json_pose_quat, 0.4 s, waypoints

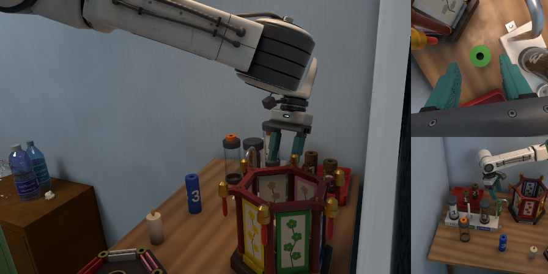R 662 354 167, -17 -30 -94, -87 49 0, 54. Base. Camera 701 -395 490, -29 90 -32, 96 28 -9
{"arm": {"position": [0.662, 0.354, 0.167], "rotation": [0.149, 0.498, -0.850, 0.087], "gripper": 0.054}, "base": [0.000, 0.000, 0.000]}

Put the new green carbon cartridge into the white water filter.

{"arm": {"position": [0.653, 0.336, 0.107]}}
